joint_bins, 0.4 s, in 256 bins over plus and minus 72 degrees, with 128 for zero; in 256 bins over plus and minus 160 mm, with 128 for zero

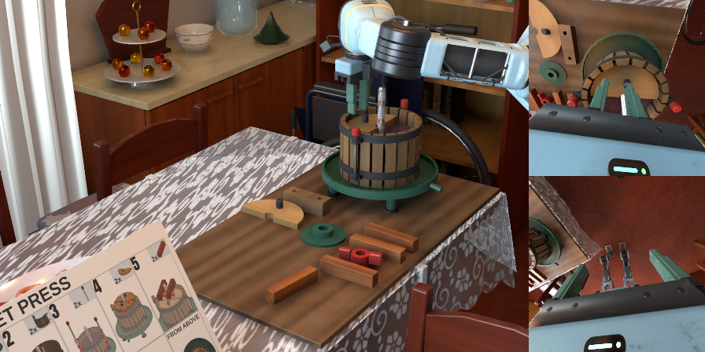R joints 151 28 -90 100 -57 101 -105, 419 -100 418, 0 0 -100, 0 -100 0, 110. L joints -34 115 62 102 101 -85 40, 488 393 223, 1 0 -100, 11 -99 0, 29. Torso joints 406. Base. Camera -861 1655 906, 73 -54 -42, -60 -80 -3

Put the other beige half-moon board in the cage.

128 128 128 128 128 128 128 255 122 118 129 111 122 127 48 67 128 128 128 128
